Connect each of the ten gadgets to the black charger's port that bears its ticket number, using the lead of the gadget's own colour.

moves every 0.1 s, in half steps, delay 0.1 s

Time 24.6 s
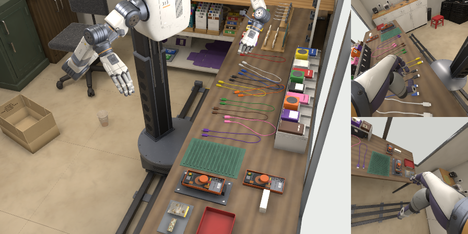C541 R437718545500600500566500425096t515488623i521606624m504606625r487607622l472604602e376729598 L575777682468594515541499591012t517472607i518434608m506456574r490460566l479461560e589692768

L416586406e537586410
L430584423500502500500
L450576443500502500500
L468562467
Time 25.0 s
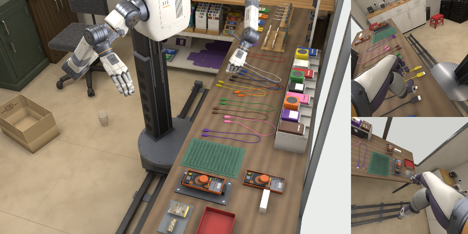C541 R437718545500600500566500425096t515488623i521606624m504606625r487607622l472604602e376729598 L559794664469594516543499590012t517472607i518434608m506456574r490460566l479461560e597710750

L486544485498500498500
L496524496
hold
hold
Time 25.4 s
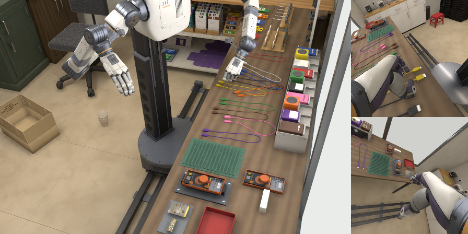C541 R437718545500600500566500425096t515488623i521606624m504606625r487607622l472604602e376729598 L556802661469594515544500590012t517472607i518434608m506456574r490460566l479461560e597717744

L502500500
hold
hold
hold
L489516507
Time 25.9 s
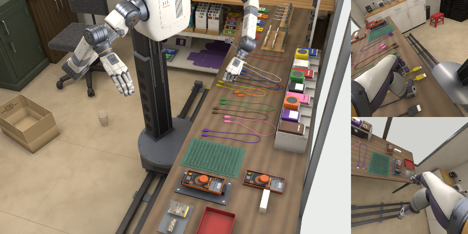C541 R437718545500600500566500425096t515488623i521606624m504606625r487607622l472604602e376729598 L556802661469594515544500590012t517472607i518434608m506456574r490460566l479461560e597718744

L477530512
L473534513
L481528510
L489522507
